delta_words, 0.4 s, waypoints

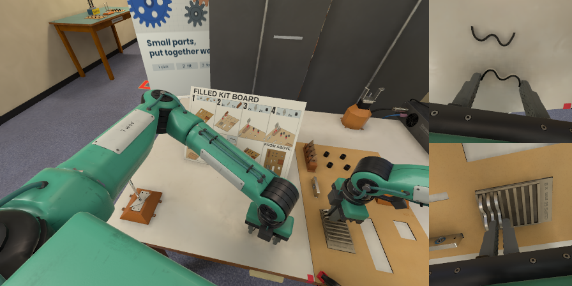R 369 568 261, 0 100 0, -19 0 -98, 8. L 142 577 206, 3 100 0, 90 -3 -43, 62. Base. Camera 1387, 0 70 72, 100 0 0

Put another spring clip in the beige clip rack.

R left 4 up 49 ccw 5 tipleft 1 open 1 L right 31 up 72 away 18 tipaway 4 cw 14 tipright 16 close 5 B500500500
